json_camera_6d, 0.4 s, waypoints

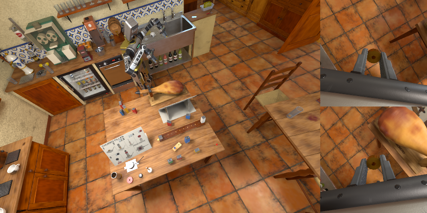R -51 -539 1563, 62 47 62, -13 85 -52, 29. L 82 -953 1806, 58 59 56, -39 80 -45, 27. Base. Camera 1421, -14 -53 -83
{"right": {"position": [-0.051, -0.539, 1.563], "rotation": [0.774, -0.240, -0.586, -0.128, 0.847, -0.516], "gripper": 0.029}, "left": {"position": [0.082, -0.953, 1.806], "rotation": [0.717, -0.042, -0.696, -0.391, 0.803, -0.451], "gripper": 0.027}, "base": [0.000, 0.000, 0.000]}

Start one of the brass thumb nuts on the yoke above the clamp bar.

{"right": {"position": [-0.049, -0.540, 1.563], "rotation": [0.776, -0.239, -0.584, -0.128, 0.847, -0.516], "gripper": 0.001}, "left": {"position": [0.083, -0.954, 1.806], "rotation": [0.717, -0.041, -0.696, -0.391, 0.802, -0.451], "gripper": 0.000}, "base": [-0.052, 0.002, -0.052]}
